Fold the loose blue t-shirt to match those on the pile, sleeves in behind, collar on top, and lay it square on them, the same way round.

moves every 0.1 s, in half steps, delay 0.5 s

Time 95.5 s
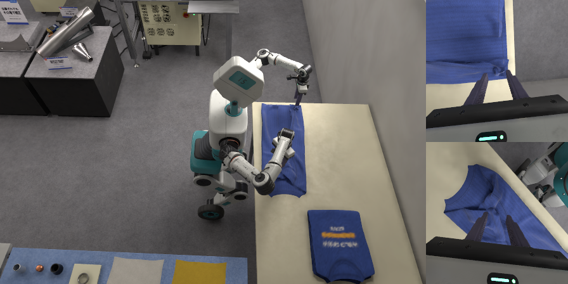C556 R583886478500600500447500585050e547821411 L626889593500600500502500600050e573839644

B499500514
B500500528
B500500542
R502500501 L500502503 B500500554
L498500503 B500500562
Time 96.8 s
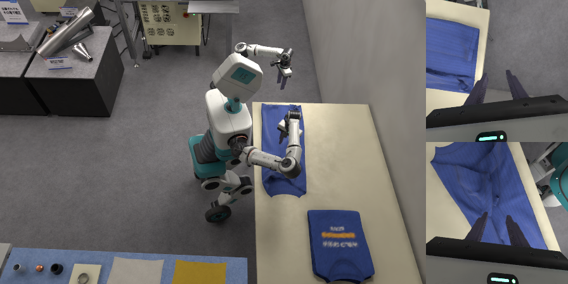C556 R595884506500600500423500564050e579819430 L601887629500600500472500596050e538838659

hold
R501500498500502500500 L502500497
hold
L500500500
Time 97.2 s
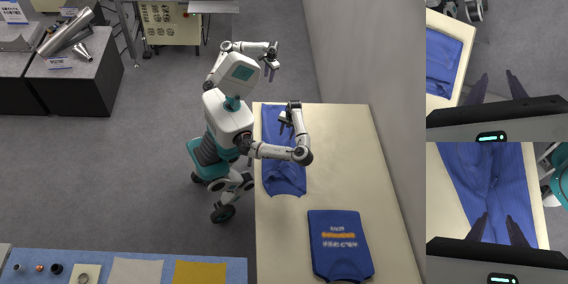C556 R598884522500600500414500550050e596819446 L584887644500600500456500590050e515838663

hold
hold
hold
R504502508500494500496 L499502494500492500496
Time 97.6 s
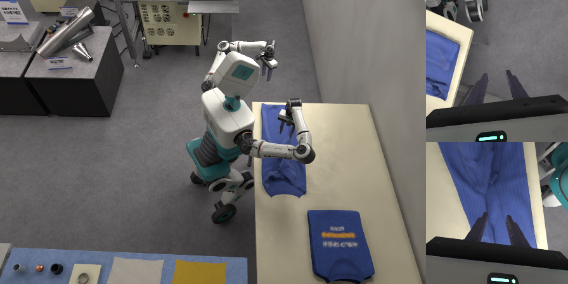C556 R598884524500600500413500549050e599819449 L582887646500600500454500589050e511838664

R508504516500486500500 L498504489500484500500
R513504526500480500500 L499506484500474500500
R517506531500474500500 L498506479500466500500
R519508535500472500500 L497506476500464500500
R519508535500472500500 L497506476500464500500
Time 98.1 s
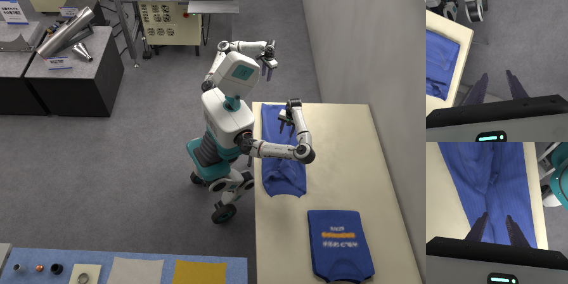C556 R598884524500600500413500548050e599819449 L581887646500600500453500588050e511838664

R519506535501472498500 L496506478500464500500
R519506535501472498500 L496508478498464499500
R519508535500472500500 L497508476498464499500
R519508535500472500500 L496508478499464502500
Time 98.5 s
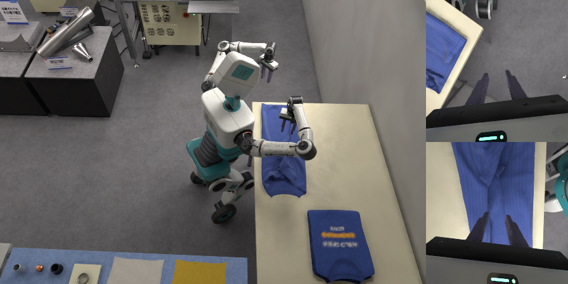C556 R602886530500600499406500533046e602819454 L581888642500600500435500576046e511838663

R517506534503472500500 L496506478499464502500
R516506536503472500500e507500532 L496506478500464500500e502492497
R519506535500472500500 L497506476500464500500e502490497
R519508535500472500500 L499506477498464499500
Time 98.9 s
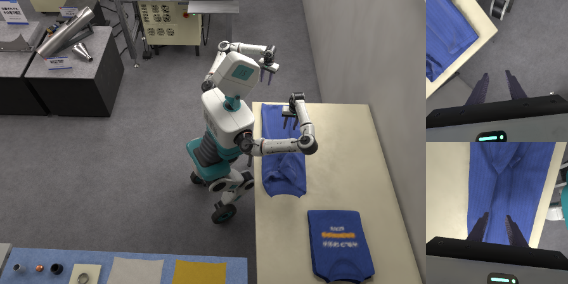C556 R606887538500600499401500511046e605820462 L580890637501600500416500555046e512838663

R519508535501472498500 L497508476498464499500
R519506535501472498500 L496508478500464500500
R517506534500472500500 L496508478500464500500
R517508534500472500500 L497506476500464500500
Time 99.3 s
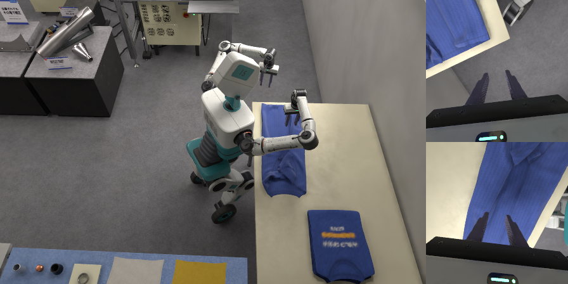C556 R610889546500600500401500489046e607821470 L579891631500600501404500530046e512837663

R519508535501472498500 L497506476500464500500
R519506535501472498500 L496506478500464500500
R519506535500472500500 L496506478498464499500
R519508535500472500500 L499508477498464499500
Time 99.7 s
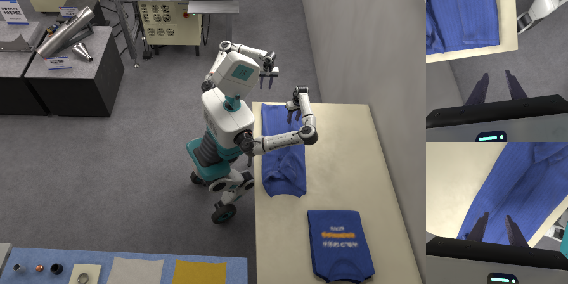C556 R614890554500600499405500468046e609822478 L579893626500600501400500502046e513836662

R519508535501472498500 L499508477499464502500e510490492
R519506535501472498500 L496506478499464502500
R517506534501472498500 L496506478500464500500
R519506535501472498500 L496508478500464500500
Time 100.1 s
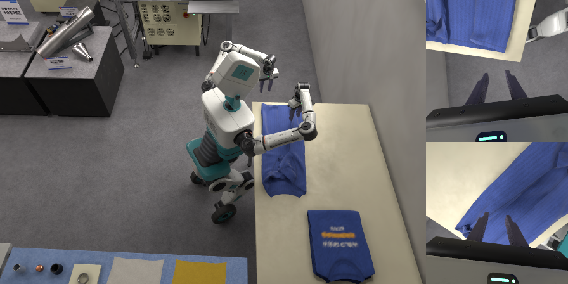C556 R618892562500600499415499448046e611825486 L578894621500600501403500474046e515836661

R520508534500472500500 L497506476500464500500
R519508535500472500500 L497506476498464499500
R517508534501472498500 L496508478498464499500
R517506534501472498500 L496508478500464500500
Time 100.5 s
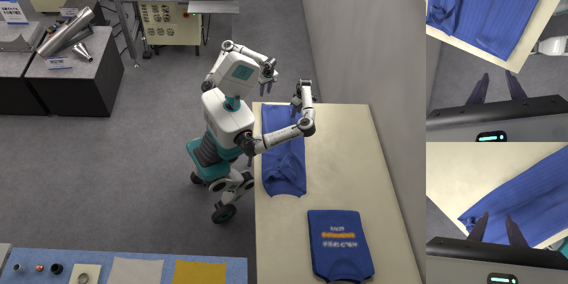C556 R622893570500600499428499431046e611827495 L577896616500600500415500448046e517834660

R519506535500472500500 L497506476500464500500
R519508535500472500500 L499506477500464500500
R519508535501472498500 L498506479500464500500e509488491
R519506535501472498500 L496506478500464500500e509488491
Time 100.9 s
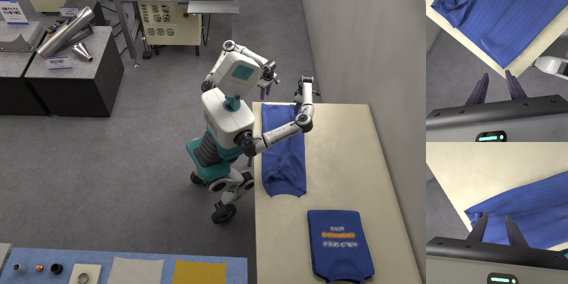C556 R627895577500600499445499416046e610830504 L577897611500600500432500426046e519833659

R519506535501472498500 L497506476498464499500e509492491
R519506535501472498500 L496508478498464499500
R516506529500478500500 L498506482500470500500
R511508520500484500500 L499506487500480500500
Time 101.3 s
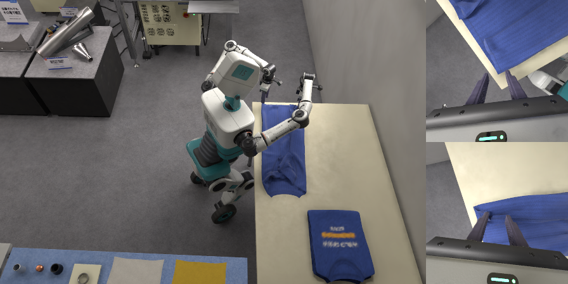C556 R631896585500600499465499407046e608834513 L576899606500600500456500410046e521832657

R505524511 L499518494500490500500
R502542504 L498532499
R503546500 L500534500
R503538500 L500530500
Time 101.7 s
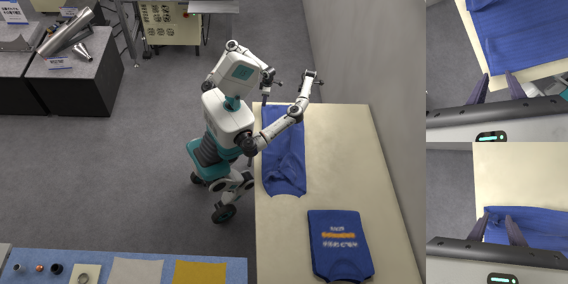C556 R635898593500600500485500401046e603837524 L575900601500600500482500402046e523830656

R499528502 L500522500
R499520502 L500518500
R500514500 L500514500
R500512500 L500512500
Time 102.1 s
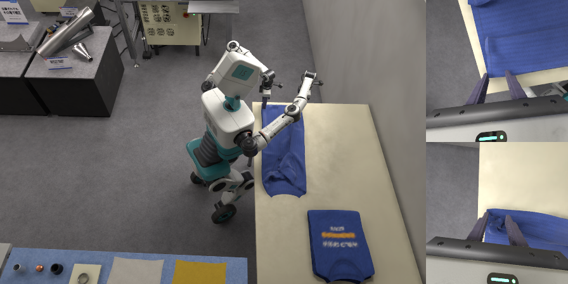C556 R636904595500600500490500401046e601841529 L575905600500600500488500401046e525831655

R500508500 L500510500
R500506500 L500508500
L500508500
R501504498
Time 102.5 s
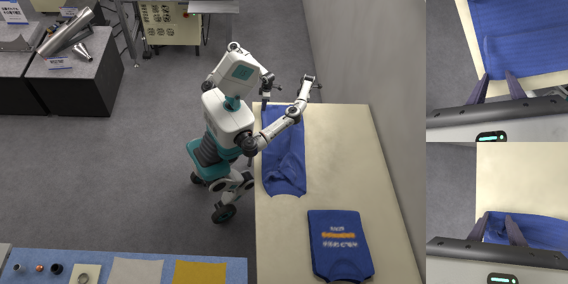C556 R636910595500600500490500401046e602844528 L575910600500600500488500401046e525834655

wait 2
R500506497500500500495 L500508497499500502495
R499506494500500500490 L499508494499500502490
R500506493 L499508494
R500506493499500502490 L499508494500500500493
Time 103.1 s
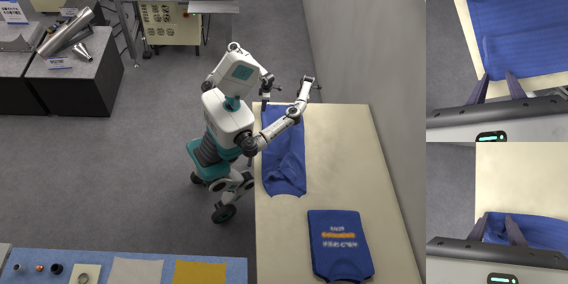C556 R636911595500600500490500401046e603845527 L575911600500600500488500401046e526835656

R500506493500500500493 L499508494
R500506493500500500490 L499508494502500501496
R502506494 L499508492
R502506494497500500493 L497508493499500502494
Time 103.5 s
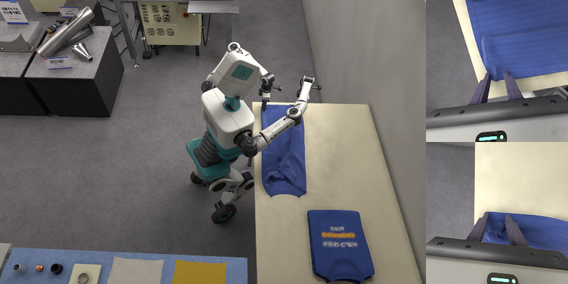C556 R636912594500600500490500401037e603845526 L575911599500600500488500401036e526835655

R500506493 L497508493
R500506493500500500495 L499508494499500502495
R500506493 L497508493
R500506493499500502493 L497508493500502500492
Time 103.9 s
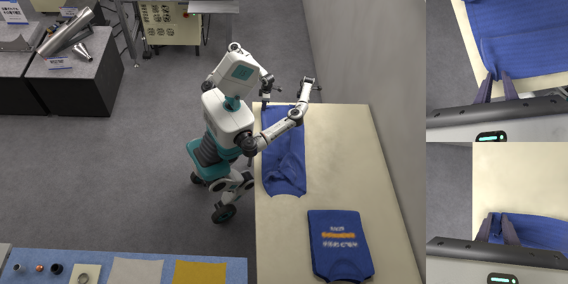C556 R635912593500600501490501401026e605844524 L575911598501600501488501401025e527834655

R499506492497498500493 L497508490500502500492
R499508492 L499508492
R500508493500500500500 L497508493
L498508496
